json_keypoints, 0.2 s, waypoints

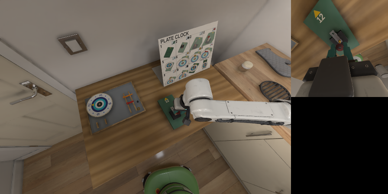R 634 -24 78, 0 0 -100, -22 -98 0, 26. Base. Head -10 64. Camera 503 184 597, 43 -8 -90, -17 -98 0
{"arm": {"points": [633.8, -23.9, 198.2, 639.0, -1.1, 78.2, 629.0, -46.3, 78.1]}, "base": [0.0, 0.0, 0.000], "head": [-0.175, 1.119]}

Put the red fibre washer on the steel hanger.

{"arm": {"points": [636.4, -24.5, 192.0, 638.7, -14.3, 72.0, 634.4, -34.0, 72.0]}, "base": [0.1, -0.1, 0.000]}
